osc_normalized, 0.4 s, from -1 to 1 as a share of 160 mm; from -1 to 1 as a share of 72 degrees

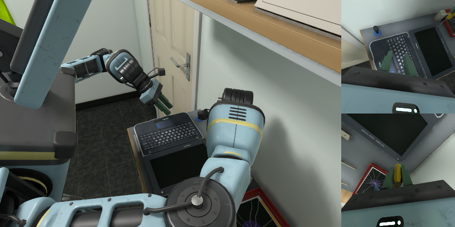R 577 -150 136, 0 1 -100, 63 78 1, 19. L 486 127 146, 54 -33 -77, -52 -86 0, 31. Base. Camera 290 -484 663, 24 72 -65, 94 -35 -3

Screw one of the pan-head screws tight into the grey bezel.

[0.007, 0.001, 0.000, 0.004, 0.006, -0.693, 1.00, 0.000, 0.000, 0.000, 0.000, 0.000, 0.000, 0.44, 0.000, 0.000, 0.000]
